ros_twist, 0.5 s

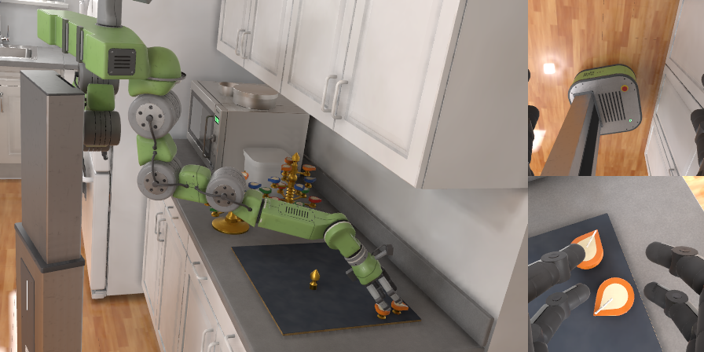R 618 -601 76, 59 -39 -71, -56 -83 -1, 46, tips 18 -31 147, 18 31 147, -18 31 147, -18 -31 147. L 163 532 128, 0 0 -100, 98 -21 0, 126, tips 18 74 147, 18 -74 147, -18 -74 147, -18 74 147. Base. Camera -548 -1490 893, 57 74 -35, 81 -57 13

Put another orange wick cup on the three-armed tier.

right_twist: {linear: {x: 0.000, y: 0.002, z: 0.000}, angular: {x: 0.00, y: 0.00, z: 0.00}}
right_gripper: {position: 0.046}
right_thumb: {thumb_x: 0.000, thumb_y: 0.000, thumb_z: 0.000}
right_index: {index_x: 0.000, index_y: 0.000, index_z: 0.000}
right_middle: {middle_x: 0.000, middle_y: 0.000, middle_z: 0.000}
right_ring: {ring_x: 0.000, ring_y: 0.000, ring_z: 0.000}
left_twist: {linear: {x: 0.000, y: 0.000, z: 0.000}, angular: {x: 0.00, y: 0.00, z: 0.00}}
left_gripper: {position: 0.126}
left_thumb: {thumb_x: 0.000, thumb_y: 0.000, thumb_z: 0.000}
left_index: {index_x: 0.000, index_y: 0.000, index_z: 0.000}
left_middle: {middle_x: 0.000, middle_y: 0.000, middle_z: 0.000}
left_ring: {ring_x: 0.000, ring_y: 0.000, ring_z: 0.000}
cmd_vel: {linear: {x: 0.000, y: 0.000}, angular: {z: 0.000}}
